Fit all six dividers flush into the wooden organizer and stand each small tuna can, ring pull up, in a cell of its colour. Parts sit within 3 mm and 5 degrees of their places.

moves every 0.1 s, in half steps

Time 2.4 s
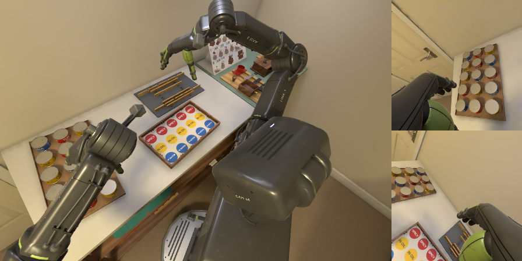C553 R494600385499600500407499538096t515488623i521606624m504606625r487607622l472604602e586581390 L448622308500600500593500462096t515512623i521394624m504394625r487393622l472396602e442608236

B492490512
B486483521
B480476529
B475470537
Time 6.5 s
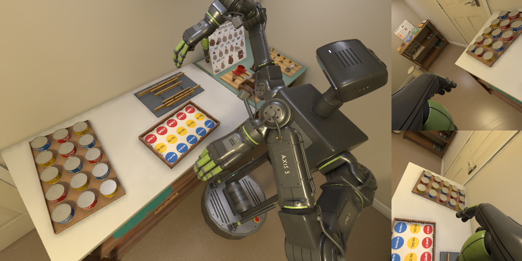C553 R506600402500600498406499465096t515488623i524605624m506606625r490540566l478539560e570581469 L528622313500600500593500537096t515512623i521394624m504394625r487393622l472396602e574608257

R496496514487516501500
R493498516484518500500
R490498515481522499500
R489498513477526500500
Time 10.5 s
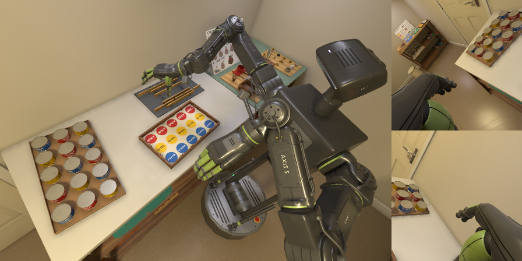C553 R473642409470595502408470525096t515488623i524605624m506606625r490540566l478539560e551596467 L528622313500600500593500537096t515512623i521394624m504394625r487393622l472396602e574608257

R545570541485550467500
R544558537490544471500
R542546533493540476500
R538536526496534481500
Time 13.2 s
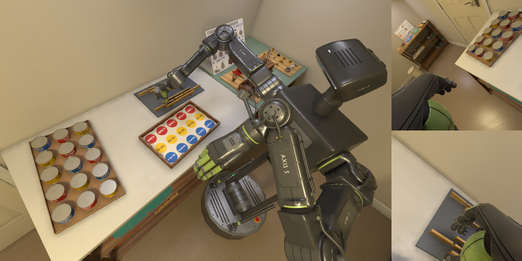C553 R472689439501600499430502572039t515519624i524571626m506574625r490540566l478539560e544606466 L527622313500600500593500537096t515512623i521394624m504394625r487393622l472396602e574608257

R471564530t500508500i500496500m500495500
R483550519t500503500i500498500m500496500
R492534509t500499500i500499500m500499500
R497518502t500505499i499496499m500495499r500500499l500500499
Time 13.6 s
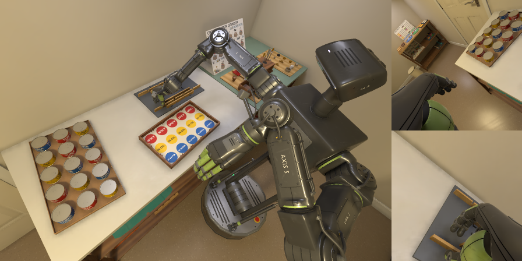C553 R468699443501600499431501572031t515523625i524569626m506569625r490540566l478539560e539609462 L527622313500600500593500537096t515512623i521394624m504394625r487393622l472396602e574608257

R500504500t500501500i500499500m500499500r501500500l501500500
Rt500506499i500497499m500497499r500500499l500500499
Rt500499500i500501500m500502500r500500501l500500501
R504498500t500504500i500496500m500495500
R513508506502502499500m500496501
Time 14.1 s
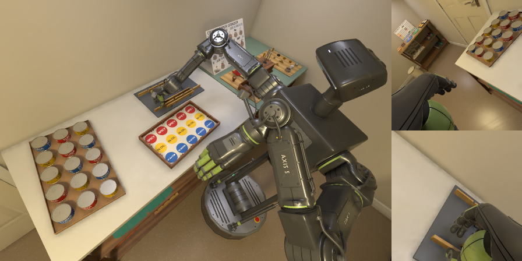C553 R468700443501600499431501572025t515527624i524567625m506567625r490540566l478539560e539609462 L528622313500600500593500537096t515512623i521394624m504394625r487393622l472396602e574608257

R520520514
R519526512503500501500t500504500i500496500m500495500
R511526507503500501500t500504500i500496500m500494499
R505520501i500496500
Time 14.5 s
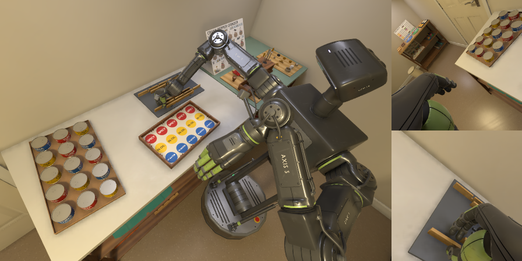C553 R471705446501600501431500572014t515531624i524561625m506560625r490540566l478539560e539611462 L528622313500600500593500537096t515512623i521394624m504394625r487393622l472396602e574608257

R503512498t500504500i500495500m500495500e488496486
R503506498t500504500i500495500m500496500e490490487
R502502499i500495500m500496500e490492487
R502502499t500504500i500495500m500495500e492496491
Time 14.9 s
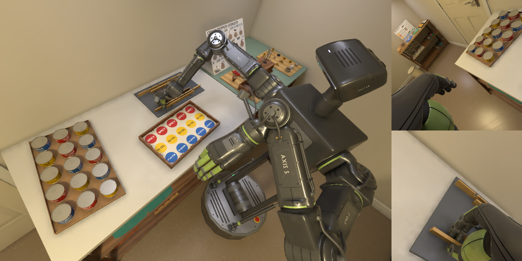C553 R471708446501600501431500572005t515535624i524555625m506555625r490540566l478539560e537610460 L527622313500600500593500537096t515512623i521394624m504394625r487393622l472396602e574608257

R503502498t500499500i500495500m500501500
Rt500504499i499499499m500499499r500500499l501500499
Rt501509497i499498498m500497498r500500497l501500497
Rt501513496i499497498m500495498
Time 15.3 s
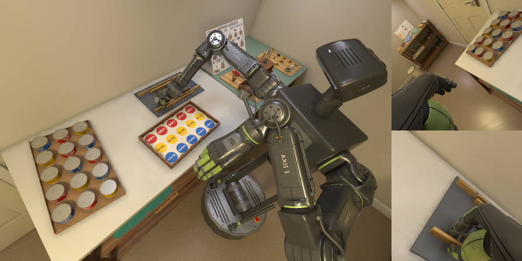C553 R471708446501600501431500572003t515536624i523554625m506554625r490540565l479539559e536610460 L527622313500600500593500537096t515512623i521394624m504394625r487393622l472396602e574608257

Rt501511496r500500497l501500497
Ri499495498m499494497r500500497l501500497
Rr500500497
Rr500500497l500500498
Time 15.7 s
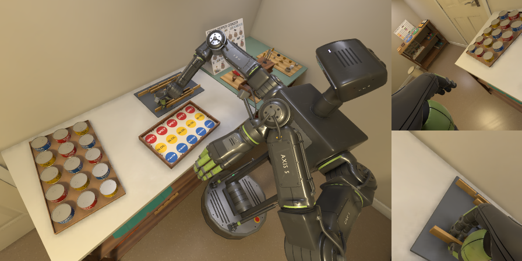C553 R471708446501600501431500572002t515537624i524554625m506554625r490540561l479539555e536610460 L528622313500600500593500537096t515512623i521394624m504394625r487393622l472396602e574608257

Rt501510497r500500497l500500498
Rl501499501
Rl501500502
Rl501500502
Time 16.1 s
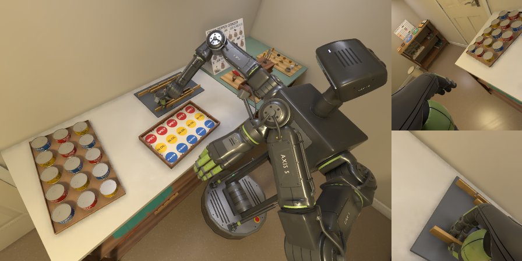C553 R471708446501600501431500572002t515537624i524554625m506554625r491540559l480539556e536610460 L528622313500600500593500537096t515512623i521394624m504394625r487393622l472396602e574608257

Rl501500502
Rl501499501
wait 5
R495498491
R486498483
R475496473
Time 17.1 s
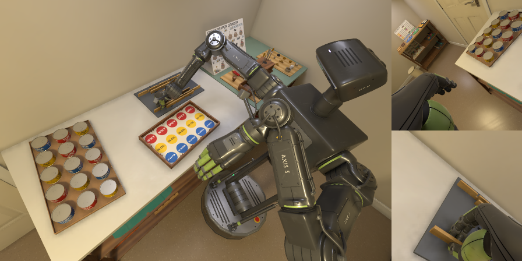C553 R469708444501600501431500572002t515537624i524554625m506554625r491540559l480538556e534609457 L528622313500600500593500537096t515512623i521394624m504394625r487393622l472396602e574608257

R469496467e465490451
R462498458e458488434
R455496450e457496430
R453498446e454494413
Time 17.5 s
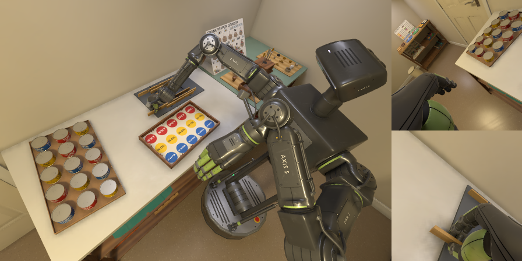C553 R461708436501600501431500573002t515537624i524554625m506554625r491540559l480538556e526608445 L527622313500600500593500537096t515512623i521394624m504394625r487393622l472396602e574608257

R454500444499500498500e451476371
R462496455498500501500e461472368
R479492475e483484422
hold
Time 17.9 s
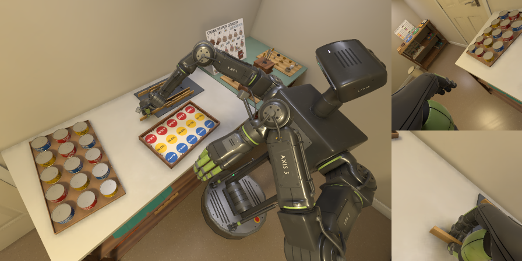C553 R452708427501600501431500573002t515537624i524554625m506554625r491540559l480538556e519603423 L527622313500600500593500537096t515512623i521394624m504394625r487393622l472396602e574608257

hold
hold
hold
L502500496
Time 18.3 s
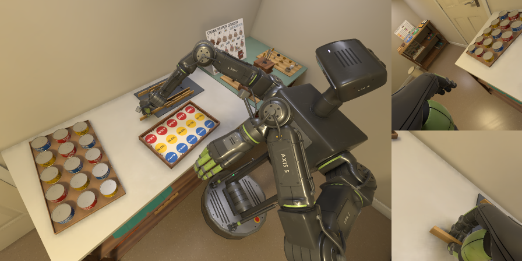C553 R452708428501600501431500573002t515537624i524554625m506554625r491540559l480538556e519603423 L528622314500600500593500537096t515512623i521394624m504394625r487393622l472396602e574607257

R502496496 L502504496
Re503506501 L503510498e498514501
Re505508504 L503518498e498522501
Re507510508 L504522500e498528501
